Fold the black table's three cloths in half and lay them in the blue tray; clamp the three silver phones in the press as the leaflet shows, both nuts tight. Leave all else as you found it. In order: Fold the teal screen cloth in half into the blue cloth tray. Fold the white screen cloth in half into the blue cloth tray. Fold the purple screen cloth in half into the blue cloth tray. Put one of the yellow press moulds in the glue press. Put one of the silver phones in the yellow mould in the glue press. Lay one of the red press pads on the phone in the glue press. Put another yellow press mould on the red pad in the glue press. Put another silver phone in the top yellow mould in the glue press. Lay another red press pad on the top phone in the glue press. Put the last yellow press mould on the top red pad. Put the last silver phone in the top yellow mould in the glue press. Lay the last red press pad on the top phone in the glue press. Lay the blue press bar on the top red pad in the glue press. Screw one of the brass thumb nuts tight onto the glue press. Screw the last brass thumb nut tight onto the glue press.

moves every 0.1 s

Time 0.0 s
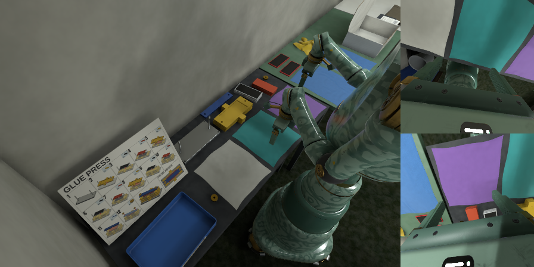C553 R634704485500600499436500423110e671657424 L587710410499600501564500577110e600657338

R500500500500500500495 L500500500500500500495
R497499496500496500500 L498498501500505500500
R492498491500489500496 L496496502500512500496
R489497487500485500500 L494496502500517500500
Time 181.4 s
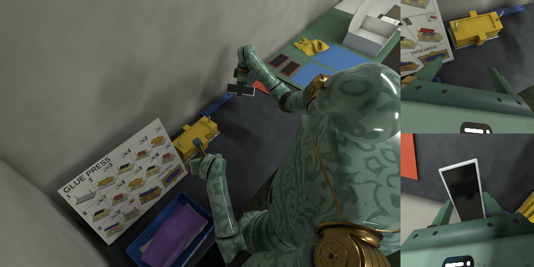C553 R556720490500600501477501403069e601691438 L503702374485578561597499525110e531695280

R467489462499487500500
R466490460499487501500
R466491460499486501500
R465492460499486500500
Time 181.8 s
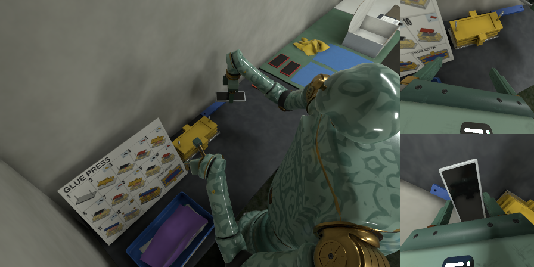C553 R539716471500600501500501400069e598690439 L503702374485578561597500525110e531695280

R465493459499486500500
R466494460499487501500
R466495460499487501500
R466497461500486501500
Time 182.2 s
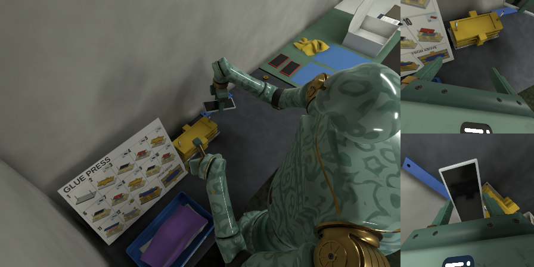C553 R524714454501600500520500402069e588687440 L503702374485578561597500525110e531695280

R467498464500486501500
R469499466499487501500
R472500468499487501500
R474501470500486501500
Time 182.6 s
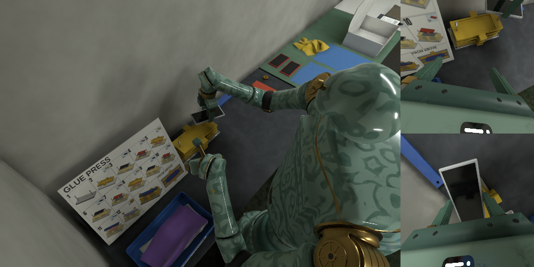C553 R510714439500600500540500408069e576688436 L503702374485578561597500525110e531695280

R476503473500486500500e478499488
R479505477500487500500e481500488
R482506481500487501500e486502486
R486507484500487501500
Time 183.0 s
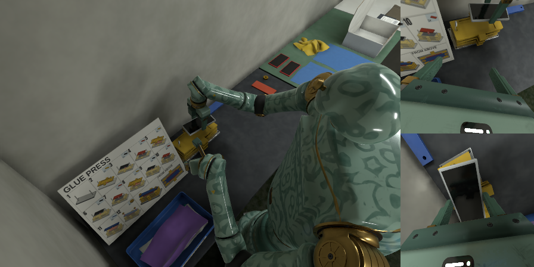C553 R500717429500600500558500419069e567688430 L503702374485578561597499525110e530695280

R490509488500487500500
R493511492500487500500
R497513496500492501500
R499514498
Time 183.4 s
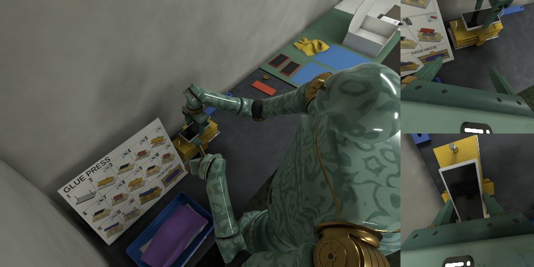C553 R497721425500600500571500430069e565690425 L503702374485578561597499525110e531695280

R500514499
R500513498
R500507499
hold
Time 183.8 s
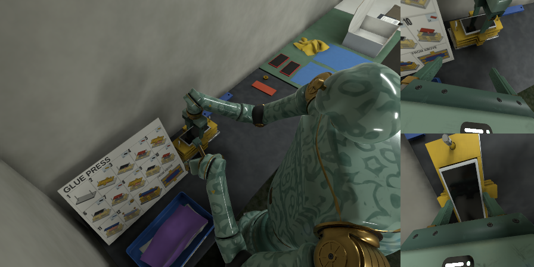C553 R497727425500600500572500430069e566693421 L503702374485578561597499525110e531695280

hold
R500500499
R500502499
R500502500
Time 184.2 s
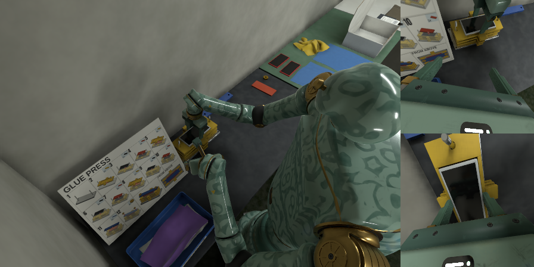C553 R496728425500600500571500430069e566693420 L503702374485578561597499525110e531695280

R500502500500500500516
hold
hold
hold
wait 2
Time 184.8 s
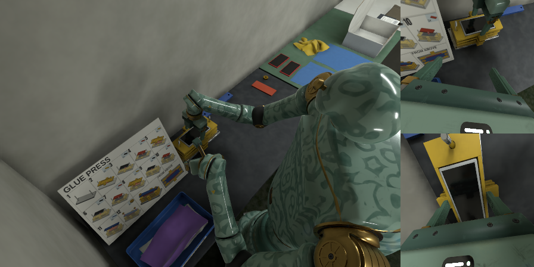C553 R496729425500600500571500430085e566693420 L503702374485578561597499525110e531695280

R501494500
R501488501
R501485501
R501486501
